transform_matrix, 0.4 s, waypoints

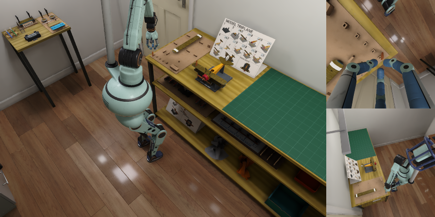R 271 294 900, 1 3 -100, -48 88 2, 16, tips 0 -16 147, 14 8 147, -13 8 146. Base. Camera -410 -1110 2016, 30 57 -77, 86 -51 -4
matrix: -0.876 -0.482 0.010 0.271 -0.481 0.876 0.027 0.294 -0.022 0.018 -1.000 0.900; gripper: 0.016; thumb: 0.000 -0.016 0.147; index: 0.014 0.008 0.147; middle: -0.013 0.008 0.146
base: 0.000 0.000 0.000

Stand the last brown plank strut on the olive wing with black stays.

matrix: -0.871 -0.491 -0.008 0.268 -0.491 0.871 0.018 0.301 -0.002 0.020 -1.000 0.848; index: 0.013 0.007 0.147
